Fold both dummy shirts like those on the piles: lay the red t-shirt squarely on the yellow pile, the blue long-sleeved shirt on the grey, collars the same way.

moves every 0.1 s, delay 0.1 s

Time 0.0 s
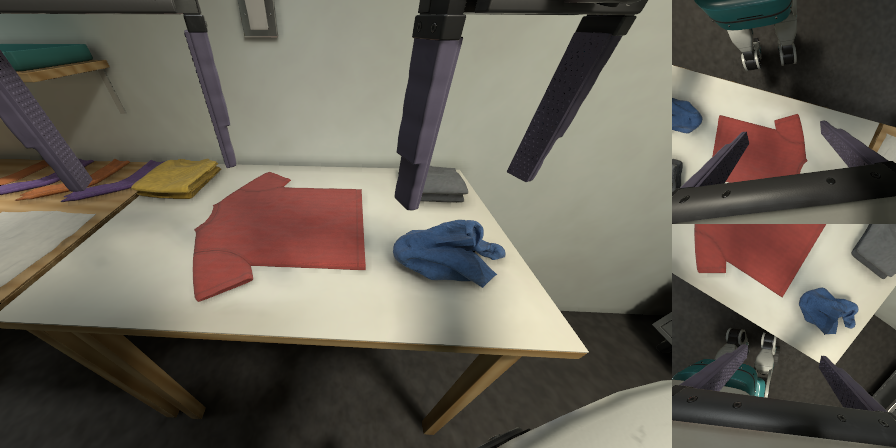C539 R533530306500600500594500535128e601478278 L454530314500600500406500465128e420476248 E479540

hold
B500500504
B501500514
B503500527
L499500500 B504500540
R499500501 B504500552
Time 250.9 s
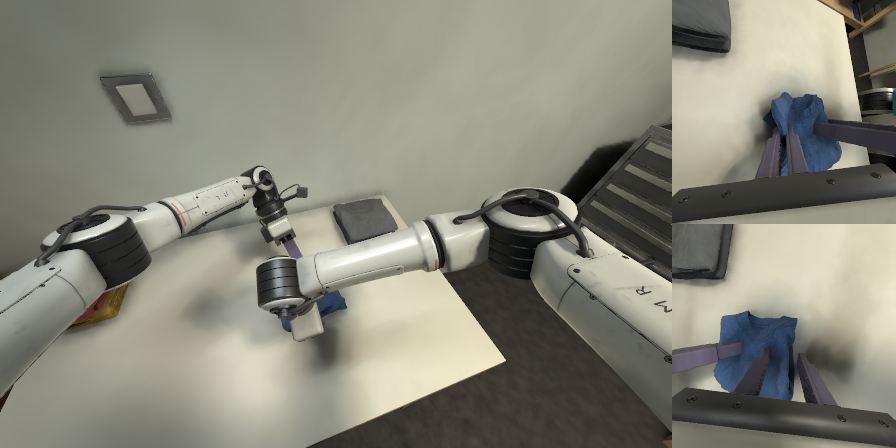C545 R490637319512595528530523408047e553552302 L483637341540581457526445421009e425562304 E503546

R499506501497500499500
R500503501
hold
hold
R500500502501500500497
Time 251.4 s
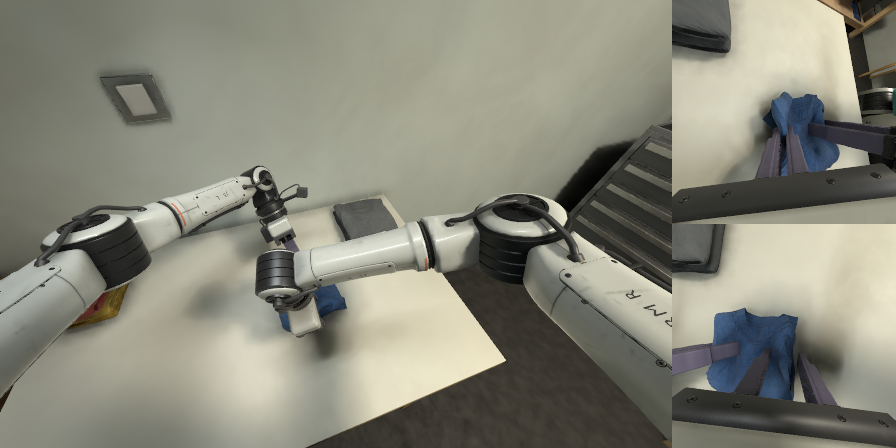C545 R489639319513596524530520407047e552552302 L483637341540581457526445421009e425562304 E503546

R499500503502500501500
R499501503503500501500
R500501503503500501500
R499500503503500501500
R499500503503500501497
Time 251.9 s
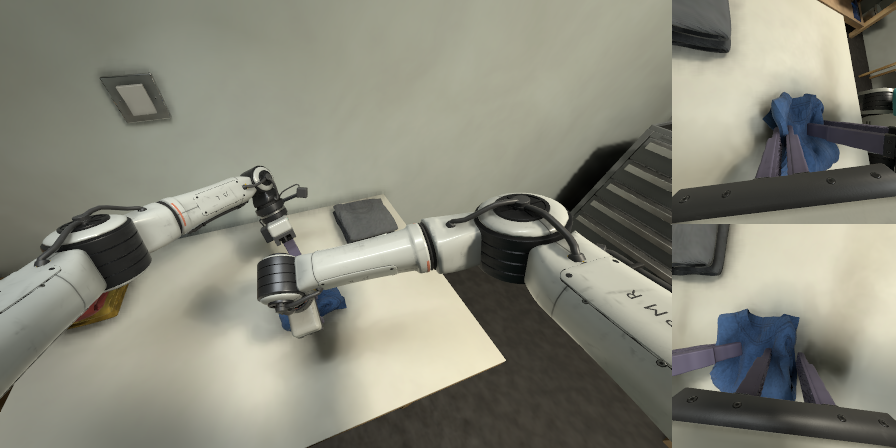C545 R489639321511595529530525408044e553552302 L483637341540581457526445421009e425562304 E503546

R499500503504500501500
R499500503504500501497
R499500504505500502500
R499500503506500502497
R499500503506500502500
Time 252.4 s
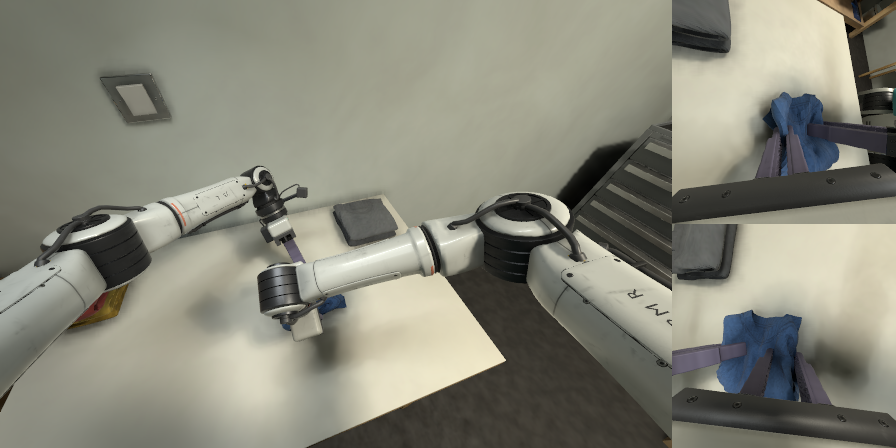C545 R488639322509592537529534410035e553552302 L483637341540581457526445421009e425562304 E503546

R499500503506500502497
R499501504507500502500
R499501503507500503497
R499501504506500502500
R500501502504500501497
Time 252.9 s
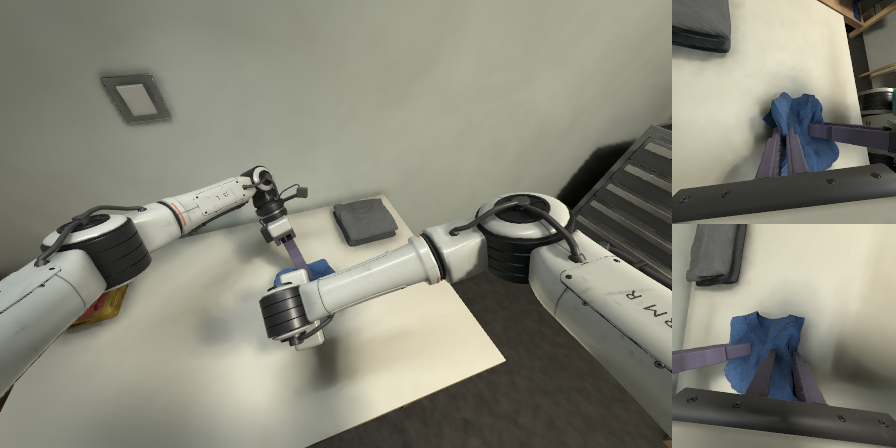C545 R488638323505588548528545415030e554553302 L483637341540581457526445420009e425562304 E503546

hold
R500501501500500500497
R500501501500500500500
R500501500500500500497
hold
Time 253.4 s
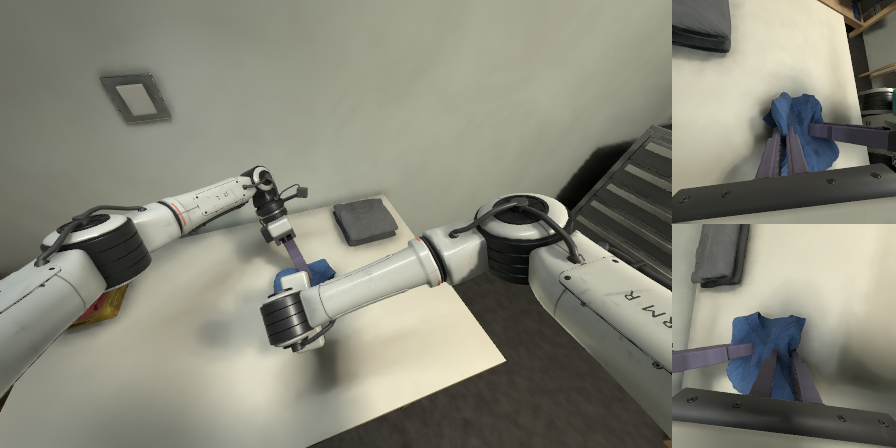C545 R488638323505587549528546416021e554553302 L483637341540581457526445421009e425562304 E503546

R500500500500500500497
hold
R500500500500500500497
hold
R500501500500500500497
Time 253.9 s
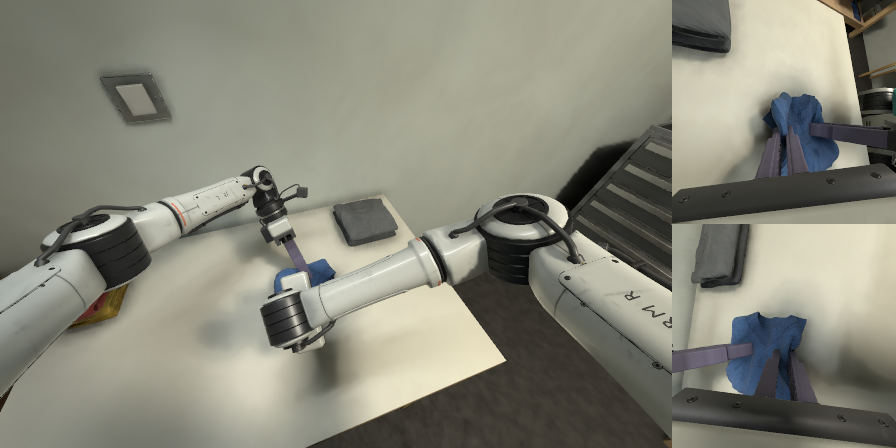C545 R488638323505587549528546416016e554553302 L483637341540581457526445421009e425562304 E503546

hold
R500501500500500500497
hold
R500500500500500500497
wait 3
R501499500500500500497 L500498500
R501496500501500500500 L500496500
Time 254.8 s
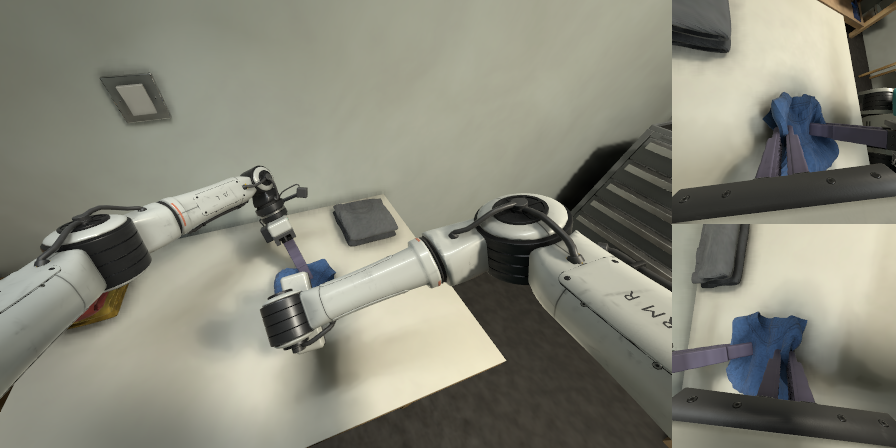C545 R488638323505587550528547416011e554553302 L483637341540581457526445421009e425562304 E503546

R502492500502500500500 L500493501499499500500
R502488500502499500500 L501490501
R503485500503499500500 L501487501500499500500
R503484499503499500500 L501485501500498500500
R502484499503500499500 L500484501499498499500
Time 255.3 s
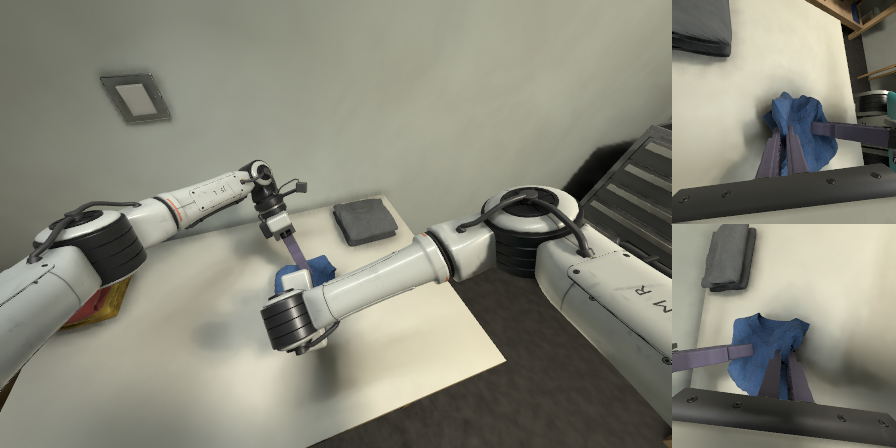C545 R489633323504585553529550418010e556549302 L483632341541581458528445421009e423560304 E503546

R503484500503500499500 L500485501
R502485499503499500500 L501487501499499500500
R503487500503499500500 L501489500
R502491500 L500491500500499500500
R501494500502500499500 L500494501
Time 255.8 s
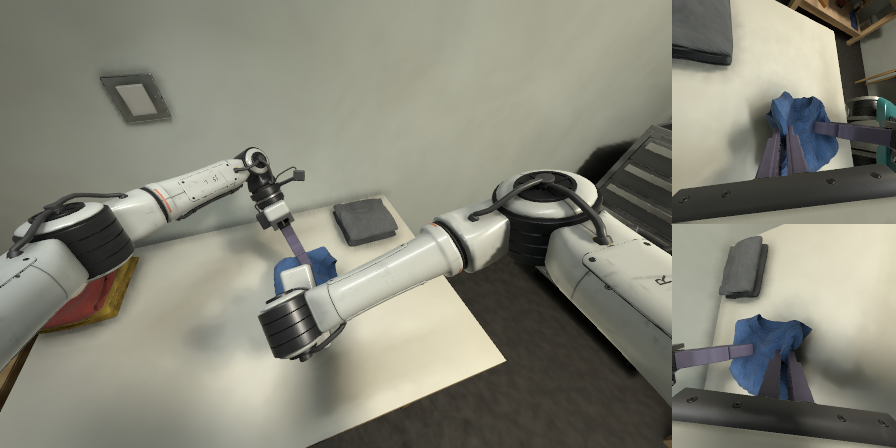C545 R490625323504582558530554421010e556545303 L484625341542580458529444423009e420557305 E503546

R501497500
R500499500500500500500 L500500500499500500500
hold
L500500500
hold
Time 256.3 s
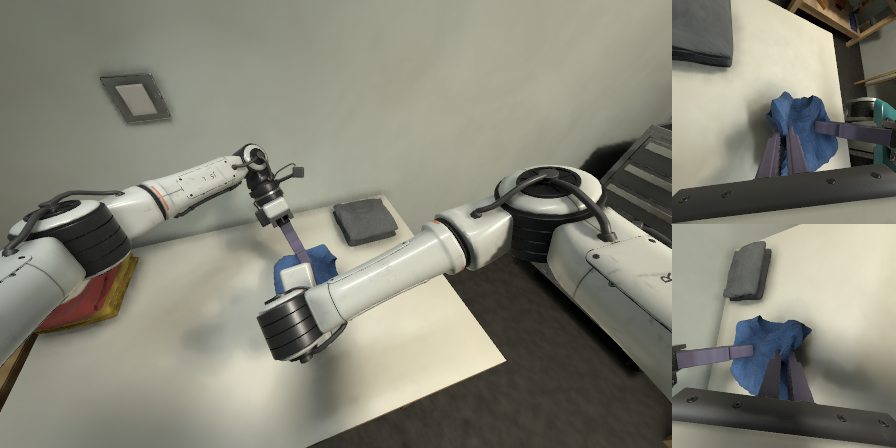C545 R491623323504581558530555422010e556545303 L484624342542580457529443423009e421557305 E503546

hold
hold
hold
R500500499
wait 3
R507496502500496500500 L504496501500496500500
R513492505500492500500 L508492503500492500500
R517491506499491500500 L510491504500490499500
R517491506499490499500 L510491504500490499500
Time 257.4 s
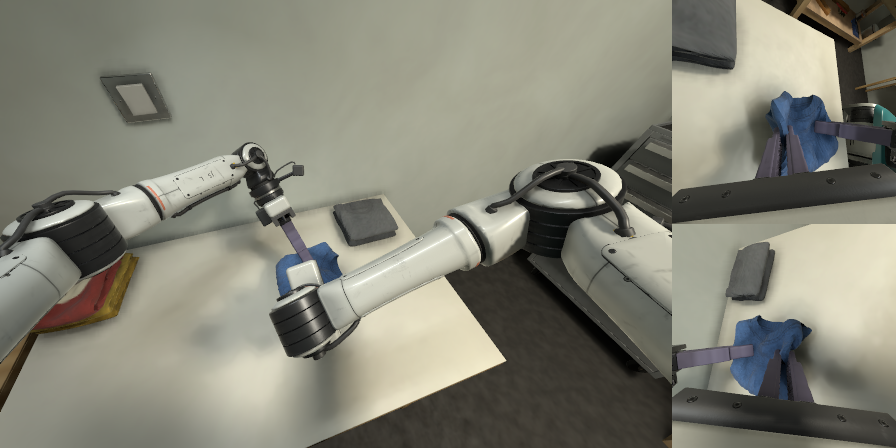C545 R494621324500581558536555424010e565541304 L486621342546580461535443425009e418556304 E503546

R516492507499490499500 L509492504499489500500
R516492507499490499500 L510492504499489499500
R518493508499489499500 L511493504500489499500
R518493508499489499500 L511493504500489500500
R518493509499489499500 L511493504500488500500e490494498
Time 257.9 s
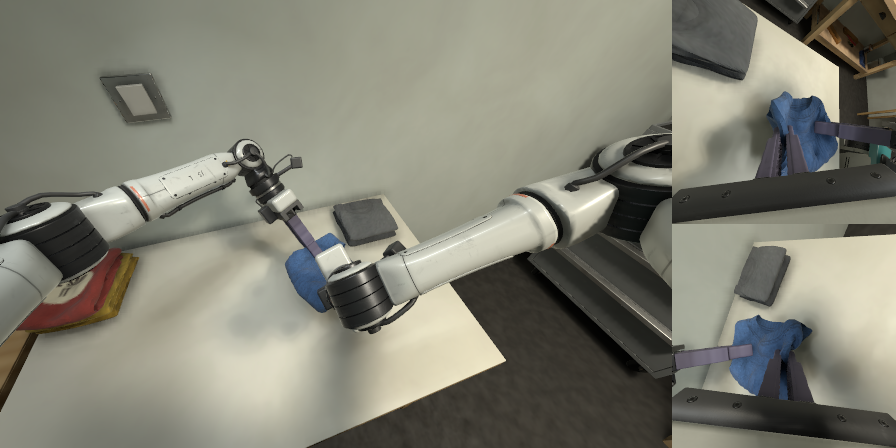C545 R504617328490582556551553432010e582533301 L492617344554579471549442434009e413556302 E503546

R518494510499489498500 L511494505500488499500e491496498
R518495511499488498500 L512495505499488499500
R519495512499488499500 L513495505499487499500
R521495513499488498500 L514494506500486499500
R521495514499488498500e524484485 L514494507500486499500
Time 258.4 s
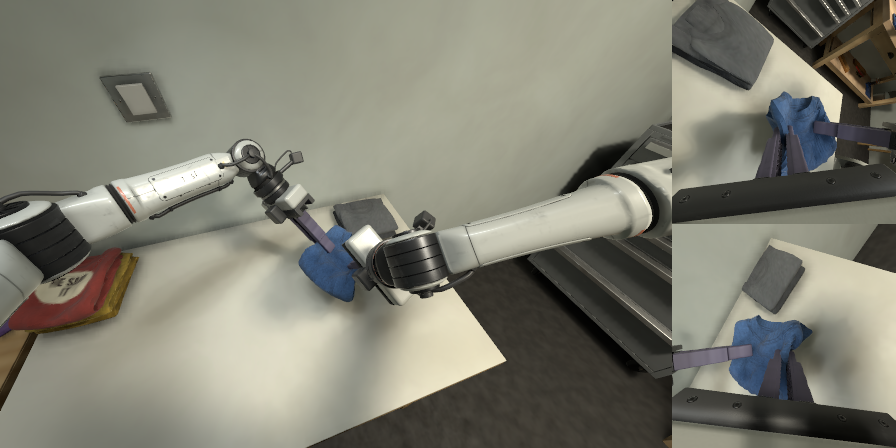C545 R514614334480584551566550444010e598527294 L498614347560578483562441448008e409555301 E503546

R521494516500487498500e520483485 L514495508500486499500
R521495517500487498500e517486486 L515495508500485500500
R521496518499487497500e514488488 L515495508500485500500
R520496518499487497500 L515496509500485499500
R519497518500487497500e511498491 L514497509500485499500
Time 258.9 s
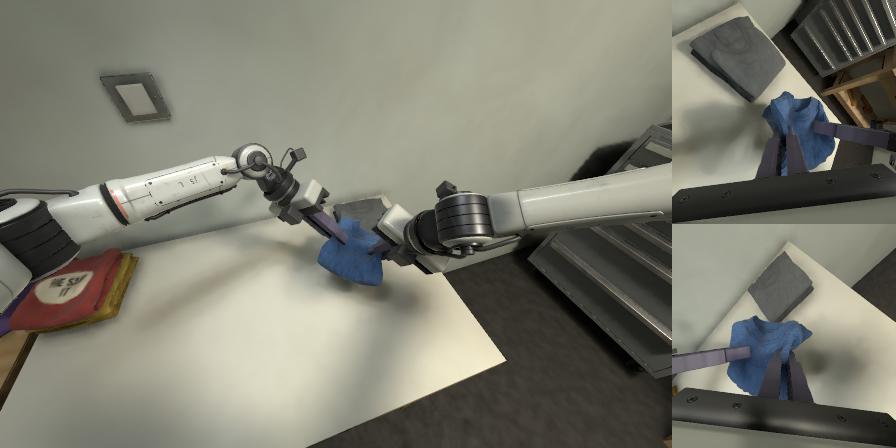C545 R525611343472585544580546461010e606520287 L507611351563578501574441467008e408553301 E503546

R517497518500487497500e510504493 L513497508500486499500
R515498517500488497500 L512498508500486499500
R513498517501489497500 L511499508500486499500
R511499516501490498497 L509499508500487499500
R509500516500490498500 L508499507500488499500
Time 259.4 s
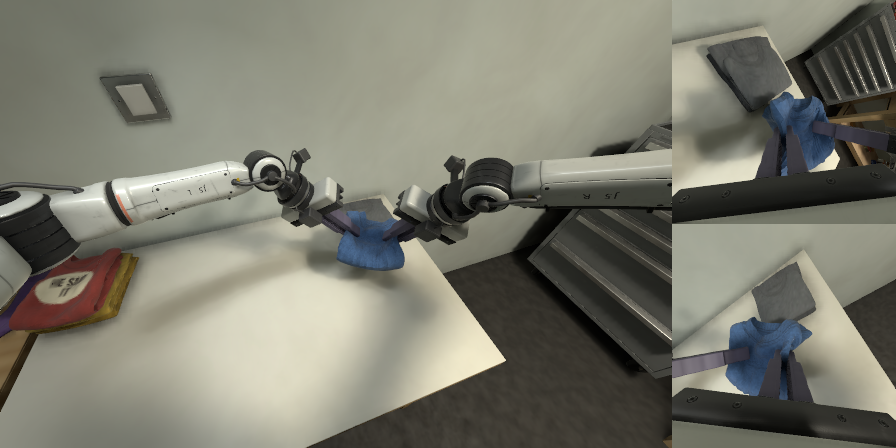C545 R534610353467587537588543480010e610521285 L514610356562576517578439487008e410551303 E503546

R509500516500490497500 L508500508500488500500
R508500516501490497500 L508500508499488500500
R507500516501491498500 L507500508500489499500
R507501516501492498500 L506501509500489499500
R506500517501492498500 L506501509500489500500
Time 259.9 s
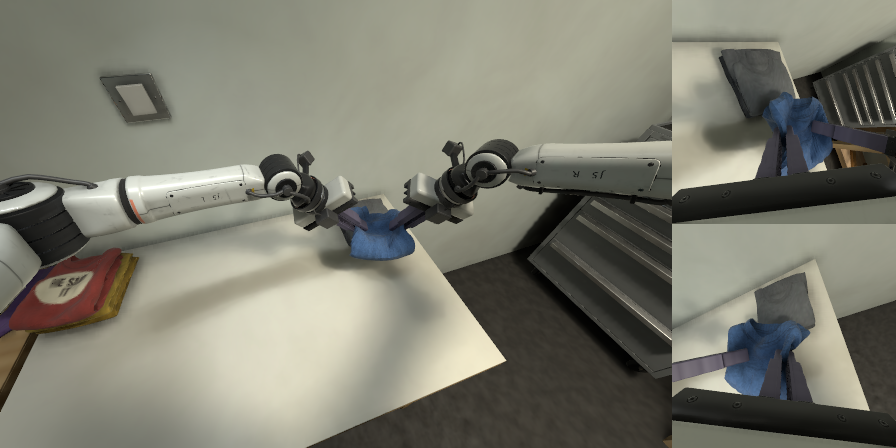C545 R538610362464588531592539496008e608526287 L518610360558576531579438504008e414550304 E503546

R505500517501492498500 L505500510500489500500
R503501517501493498500 L504500510500490499500
R503501517502493498500 L503501510500490499500
R501501516502493498500 L502502510500490500500
R501501515501495499500 L502501509500491500500
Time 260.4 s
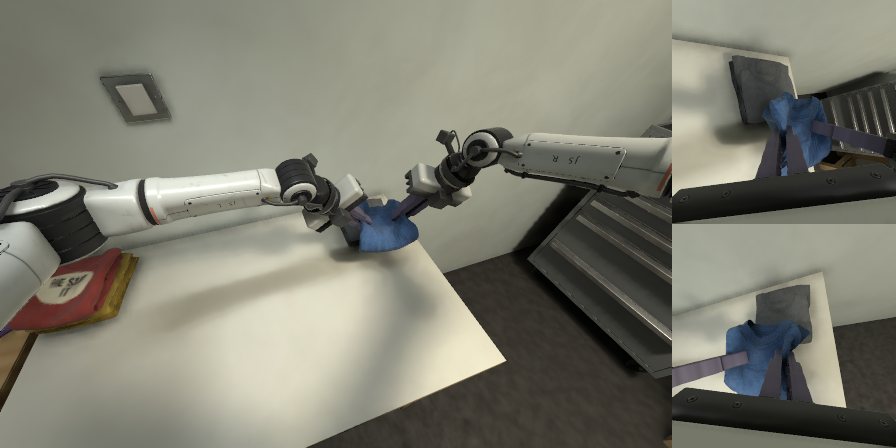C545 R540611371463589527593536510008e603531291 L520611366552575541576437519008e419551306 E503546

R500501510501497499500 L501501505500494500500
hold
hold
R501499500
hold
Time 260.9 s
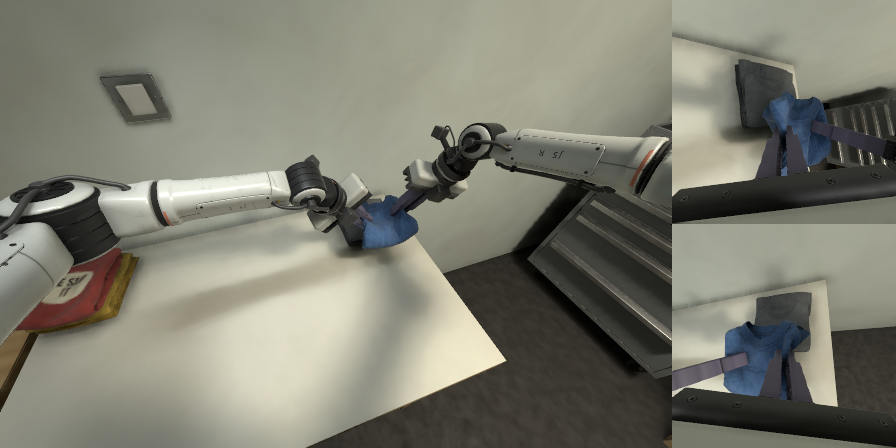C545 R540611374463589527593535514008e601532292 L521611368549575545574437525008e420551306 E503546

hold
hold
R501500501
hold
R500500500
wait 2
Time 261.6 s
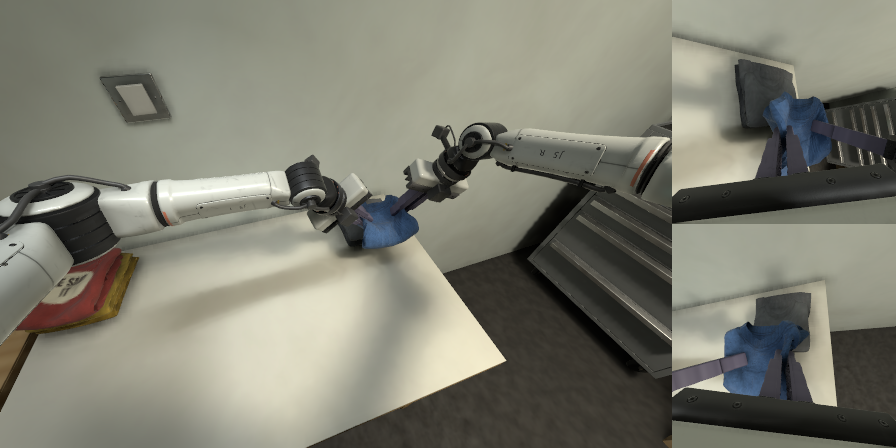C545 R540611374463589527593535514008e601532292 L521611368549575545574437524008e420551306 E503546

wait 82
R502500500 L501500500 B500500501
R504500499 L503500500e502497501 B500500504
R505500499500501500500 L504500499500501500500e502497501 B500500508
R505499499 L505500499e503498501 B500500512
R507499498500501500500 L507500499500501500500 B500500515
R511500497500502500500 L510499498500502500500 B500500517
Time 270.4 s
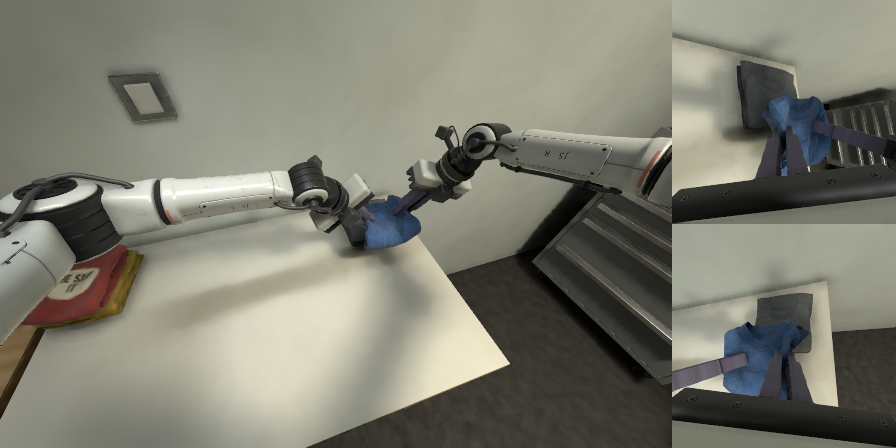C545 R542611374463589527593535513008e602532292 L523611367549575544574437523008e422550306 E503546

R515500496500503500500 L513499497500503500500 B500500519
R516500495500503500500 L515500497500503500500 B500500521
R518500495500503500500 L516500497500503500500 B500500521
R519500494500503500500e511495492 L518500496500503500500 B500500520
R519500493500503500500 L519500496499503500500 B500500518
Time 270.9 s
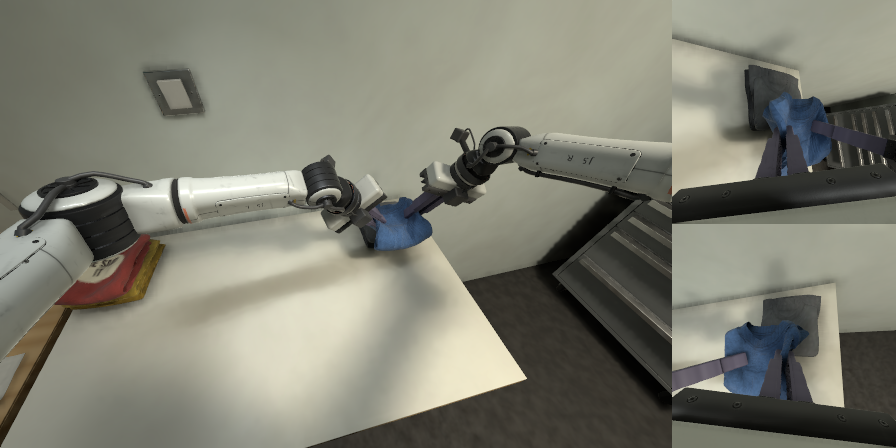C545 R551611371464589529593535507008e609531287 L531611366552575542576437519008e428551307 E503546

R519499493500504500500 L518500495499504500500 B500500515
R518500494500503500500 L516500496500503500500 B500500512
R515500495500502500500 L514500496500503500500 B500500509
R512500496500502500500 L511500497500502500500 B500500505
R510499496500502500500 L509500497500502500500
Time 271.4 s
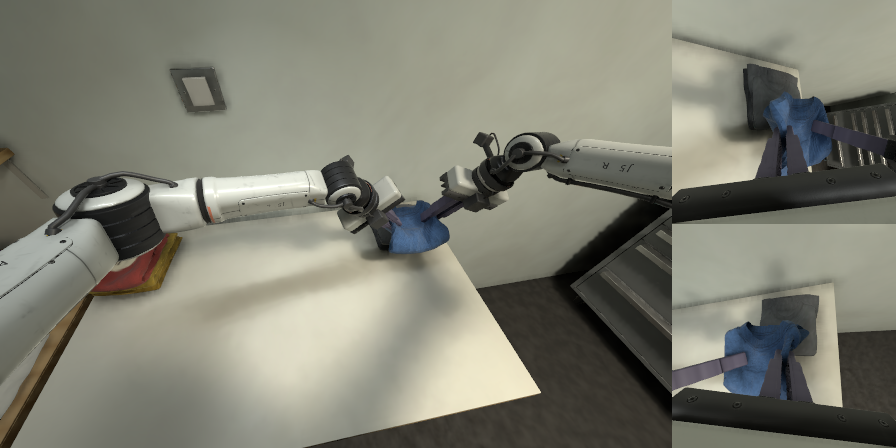C545 R560611368466589531593535502008e615530281 L540611364554575538577437514008e435551308 E503546

R508499496500502500500 L508500498
R506500498 L506499498
R504501499
L500500500
hold
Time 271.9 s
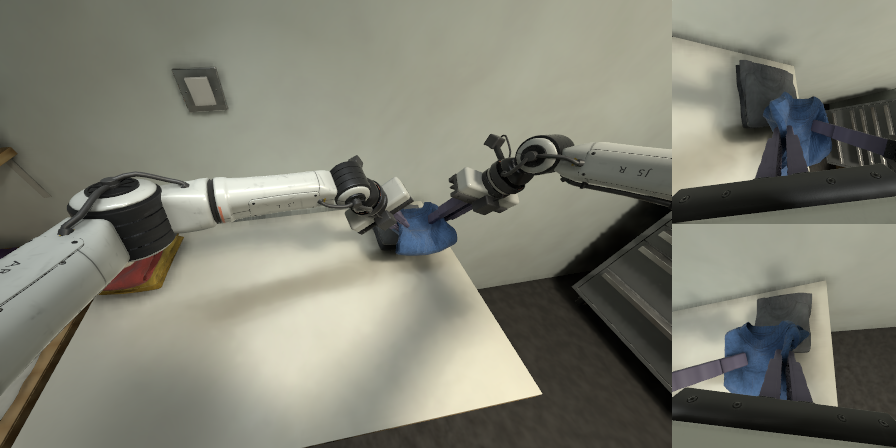C545 R563611366466589532593536500008e617530280 L543611363555575537577437513008e438552309 E503546

hold
hold
L500500500
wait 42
R500500502 L500500502
R499500510501501499500 L499500511501500499500
R498501520501502499500 L498500521502501498500
R498502524501503499500 L497501526
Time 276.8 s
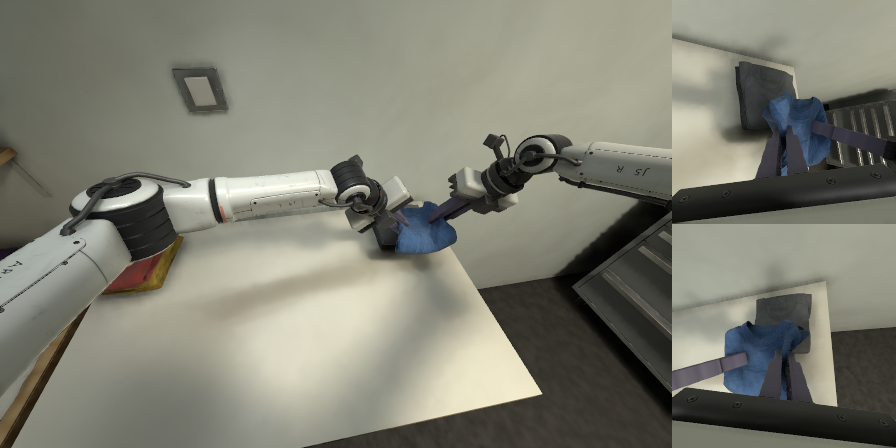C545 R563611370467589533594535499008e614531283 L543611366555574538576436513008e438552309 E503546

R498502524502503498500 L498502526502500499500
R498503523502502498500 L498502523502500498500
R498503522502502499500 L497502522
R498504520502502499500 L497504521501500499500
R499504518502502499500 L498505518502499499500
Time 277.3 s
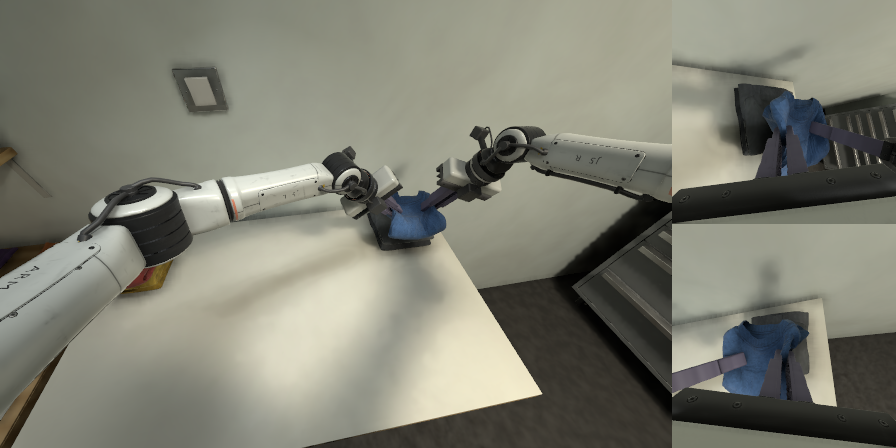C545 R562613382471589536594533496008e605534290 L542613379558572539575434510008e444555308 E503546

R499504515 L499504516502499498500
R499505512501501499500 L498504514
R499505510501501499500 L498505510500500499500
R499505508501501499500 L499505507
R500506505501501500500 L499506505501500499500
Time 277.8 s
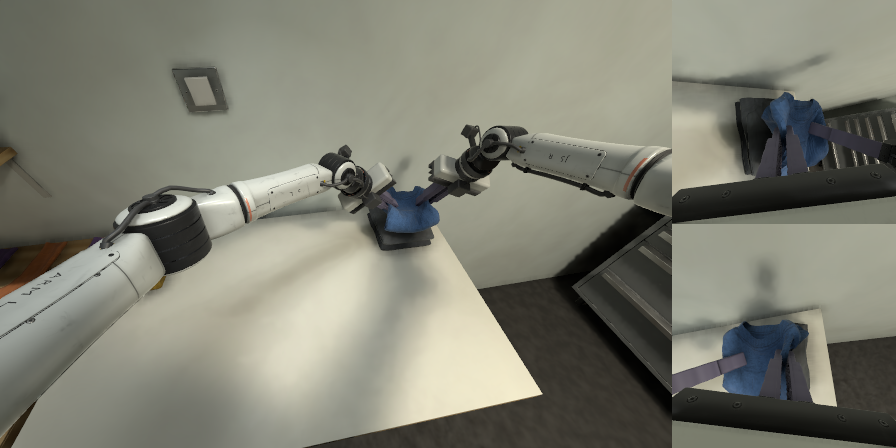C545 R561616389473588538595532494008e599537294 L541616387559570540573432509008e449557307 E503546

R500506503501501500500 L500506503
R501507502 L499507502500499499500
R501509502 L499509502500499499500
R500510502 L498510502500500499500
R500511502 L499510502500500499500
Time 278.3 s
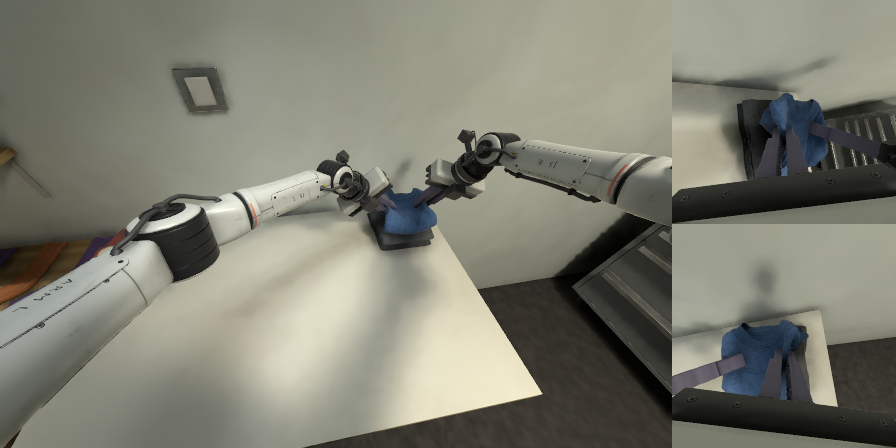C545 R561620391473588539595532493008e597540294 L541620388560568541572431509008e450560305 E503546

R501511501501501500500 L499512501
R501512501 L499513500500500499500
R501513501 L499512501
R500512501 L499512501
R501509500 L499508501
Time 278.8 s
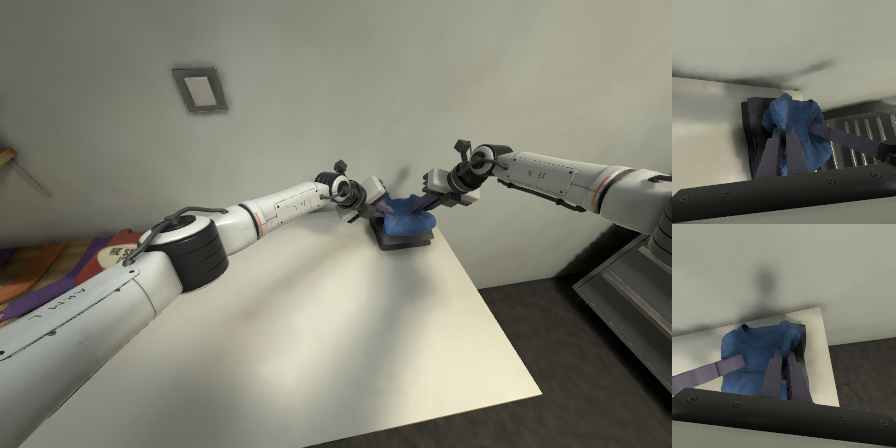C545 R561626392473588540594532493008e596544295 L540626389562567541571430509008e453564304 E503546

hold
hold
hold
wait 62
R501501499 L499499500
R501497499 L498495499
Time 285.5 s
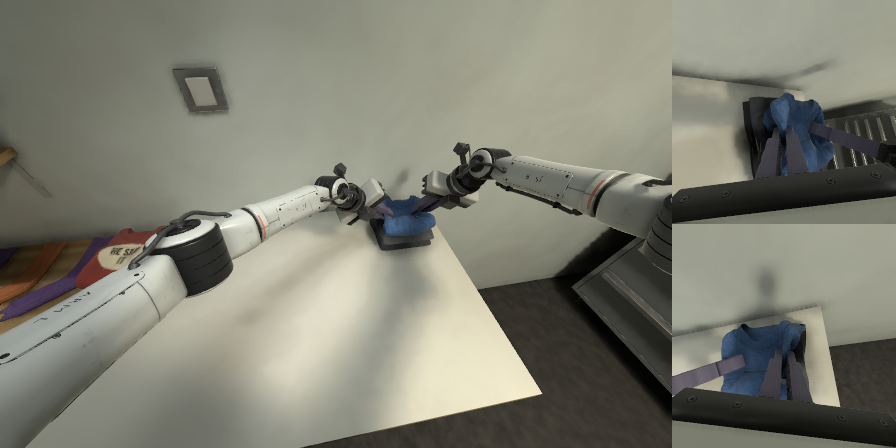C545 R561626392473587541594532493008e596544295 L540626389562567541570429508008e453564304 E503546

R501495499 L498494499
R502494498 L498494499
R502496496500500499500 L499496496
R502498494 L501498493
R503499491e509491496 L501499491
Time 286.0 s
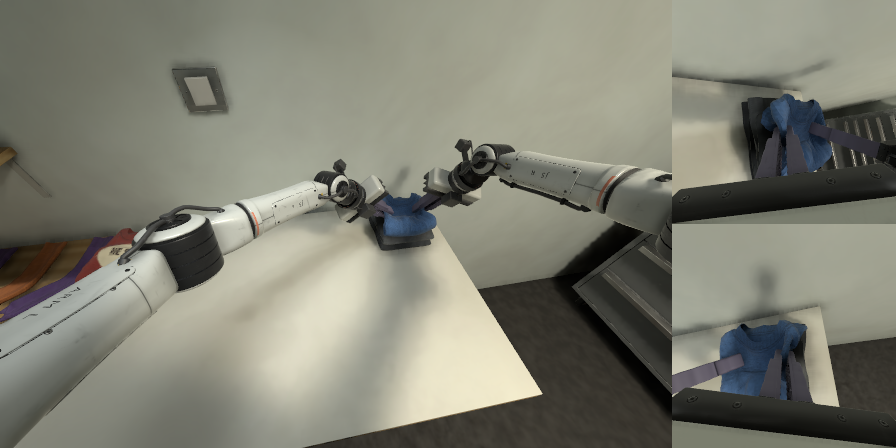C545 R561624390474588540595532493008e598542294 L540624387562567541571430509008e449563305 E503546

R503499489 L501499489
R503499490 L501499490
R502499493 L500500493
hold
R502500500
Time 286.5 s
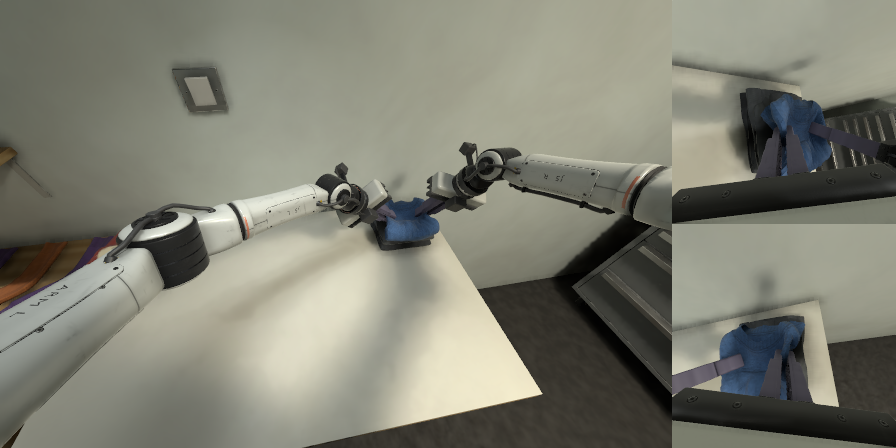C545 R562624385474588540595532493008e602539291 L541623383562567541571430509008e445562305 E503546

R501500502 L499500502
R501501503 L499501503
R501501505 L498502504
R500502507 L498502506
R500502510 L497502509
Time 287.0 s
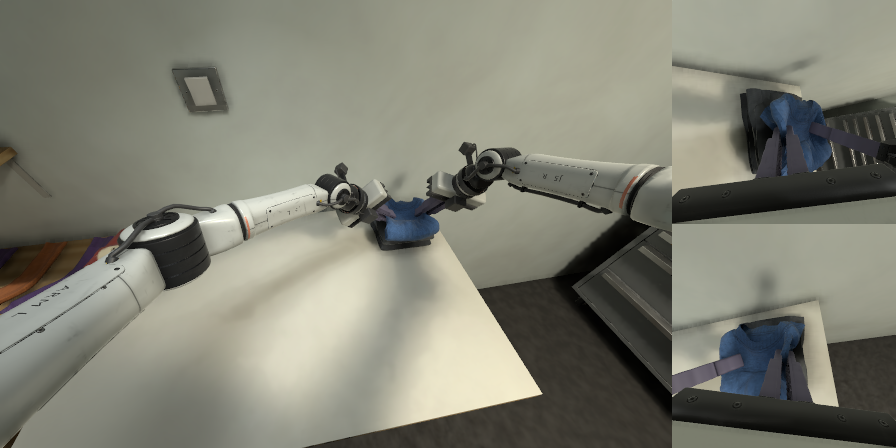C545 R562624387474588540595532493008e600540293 L540624384562567541571430509008e447563305 E503546

R500502511 L497502510
R500501507 L497501507
L498501503
hold
hold
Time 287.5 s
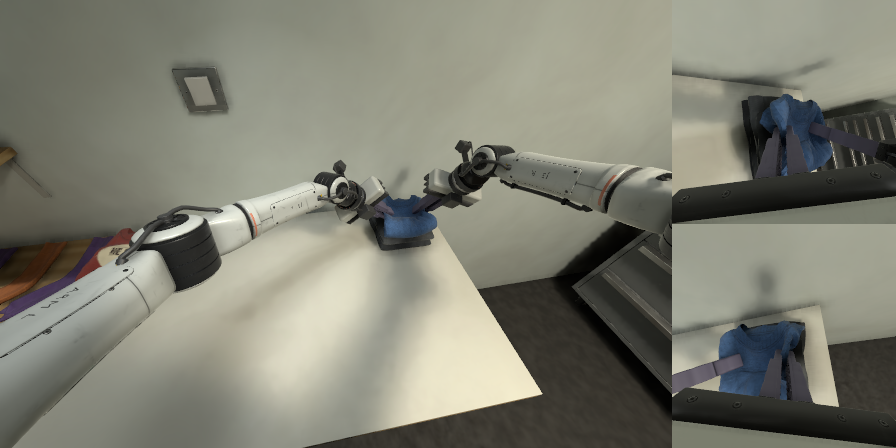C545 R561624390473588540595532493008e598542294 L540624388562567541571430508008e450563305 E503546

hold
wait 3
R502499501500500500505 L498500500500500500505
R504499501500500500512 L497499500500500500512
R505499501 L495498500
R505499502500501499517 L495498500500499500517
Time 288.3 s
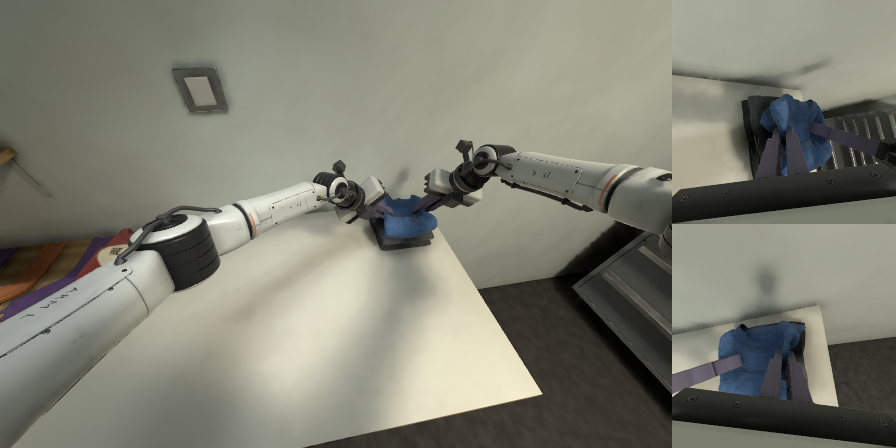C545 R563624390473588540595532493020e598542294 L539624388562567541570430508017e448563305 E503546

R503498501 L496497500500500500500
R502498501501501499505 L497498500500500500505
R504499500 L497498499
R504499500501501499506 L497498499499501500506
R505499501501501499500 L495499499
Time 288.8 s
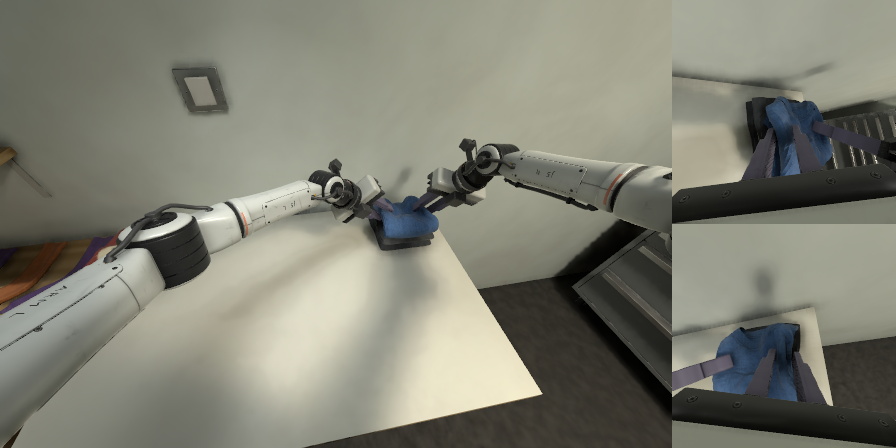C545 R565623391476588541595530492036e599541294 L537623387562567541570430509036e445562305 E503546

R505499501501501499500 L494499499
R507499501501502499500 L493500499500500501500
R508499501501502499500 L492501499499501502500
R511499502501502499500 L491502499499501502500
R512499502501501498500 L489502499499500502500
